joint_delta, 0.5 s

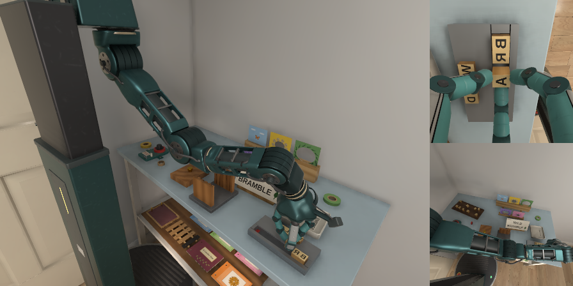R joints 89 47 57 30 -78 130, 139 -582 60, -1 0 -100, -78 62 0, 17, tips 0 -20 152, 17 10 153, -9 5 152. Torso joints 631. Camera -330 -689 538, 72 55 -42, 62 -79 2

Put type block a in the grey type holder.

R502497466512531474485t500503499i495495498m501498499
